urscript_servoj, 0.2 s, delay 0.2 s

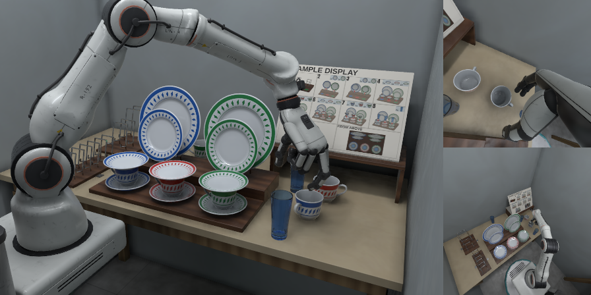R joints 39 29 85 -41 68 60, 540 -439 914, 11 26 -96, -27 -92 -28, 99, tips 21 6 177, 34 127 178, 9 127 178, -14 57 94, -31 55 85. Torso joints 454. Base. Camera -469 -672 1367, 85 40 -35, 43 -90 1
servoj([0.6775, 0.5135, 1.4763, -0.7100, 1.1921, 1.0485])
rq_move(69)
set_thumb([0.021, 0.006, 0.177])
set_index([0.034, 0.127, 0.178])
set_middle([0.009, 0.127, 0.178])
set_ring([-0.014, 0.057, 0.094])
set_little([-0.031, 0.055, 0.085])
set_torso([0.454])
set_base([0.000, 0.000, 0.0000])

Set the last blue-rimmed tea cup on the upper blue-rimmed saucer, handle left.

servoj([0.5983, 0.6174, 1.4849, -1.0007, 1.0292, 1.2850])
set_little([-0.030, 0.055, 0.085])
